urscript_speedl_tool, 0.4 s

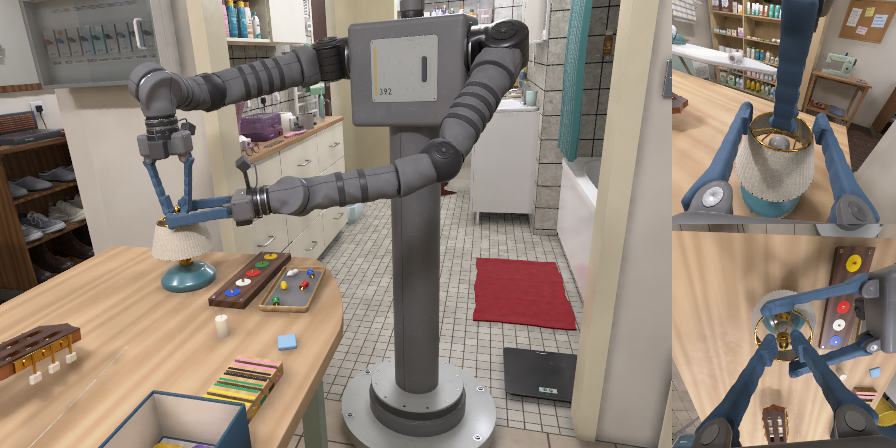R -359 280 981, 0 100 0, 100 0 -10, 21. L -355 292 980, -99 6 -9, -9 0 100, 91. Camera 453, -2 32 95, 100 6 0

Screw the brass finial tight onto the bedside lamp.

speedl(in_tool([-0.001, 0.001, 0.000, 0.01, 0.01, -1.95]), a=5) # right
rq_move(196) # right
speedl(in_tool([0.000, 0.000, 0.000, 0.00, 0.00, 0.00]), a=5) # left
rq_move(73) # left
